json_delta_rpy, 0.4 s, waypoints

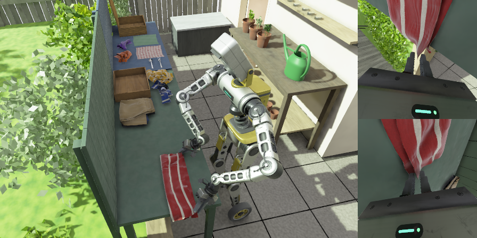R 399 -25 828, 54 -41 -74, 77 -13 63, 15. L 472 395 830, 65 20 -74, -76 13 -63, 15. Base. Camera 777 1028 2112, -25 -71 -66, -94 35 -3

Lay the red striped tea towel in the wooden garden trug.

{"right": {"position": {"x": 6.3, "y": -0.2, "z": 4.0}, "rotation": {"roll": -0.1, "pitch": -0.2, "yaw": -0.5}, "grip": 0.24}, "left": {"position": {"x": 6.3, "y": -0.2, "z": 4.0}, "rotation": {"roll": -0.1, "pitch": 0.0, "yaw": 0.1}, "grip": 0.24}}
